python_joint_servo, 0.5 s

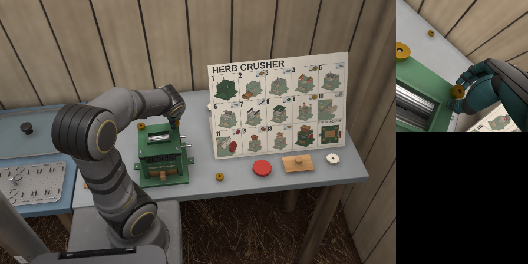R joints 50 -10 25 138 41 21 -50, 399 -103 141, -1 0 -100, 99 -14 -1, 31, tips 13 18 105, 18 61 105, 4 61 105. Torso joints 531. Base. Camera -371 -164 956, 66 0 -75, -6 -100 -5
arm.servo_j([0.870, -0.182, 0.440, 2.404, 0.712, 0.365, -0.872])
arm.gripper.move(0.031)
arm.move_thumb(0.013, 0.018, 0.105)
arm.move_index(0.018, 0.061, 0.105)
arm.move_middle(0.004, 0.061, 0.105)
torso.move(0.531)
base.move(0.000, 0.000, 0.000)

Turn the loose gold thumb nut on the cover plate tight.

arm.servo_j([0.767, 0.228, 0.190, 1.958, 0.667, 1.137, -2.017])
arm.gripper.move(0.030)
arm.move_thumb(0.012, 0.018, 0.105)
